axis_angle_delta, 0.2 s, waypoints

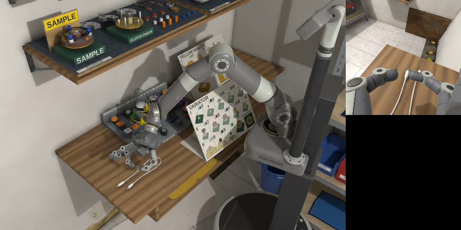R 546 476 963, -6 81 -59, 99 12 7, 22, tips 0 -23 158, 30 125 157, 0 22 160, -30 125 157. Base. Camera -123 1311 2116, 39 -68 -63, -87 -49 -1

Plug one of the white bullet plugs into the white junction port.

position: 0.4 -0.6 -2.4; rotation: 0.34 -0.49 -0.81 9.3; gripper: 2.1; thumb: 0.0 0.0 0.0; index: 0.0 0.0 0.0; middle: 0.0 0.0 0.0; ring: 0.0 0.0 0.0
base: 0.0 0.0 0.0
